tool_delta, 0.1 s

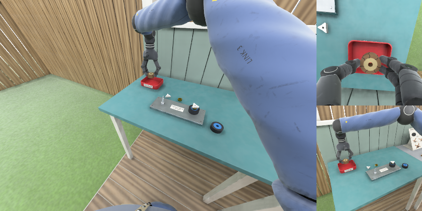R -54 353 792, 1 100 -2, -90 1 43, 49, tips 0 -35 178, 15 37 179, -15 37 179. Camera 453, 0 66 76, 100 0 0

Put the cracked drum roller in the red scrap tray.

R497502515499499500485t500515496i500488498m500488498
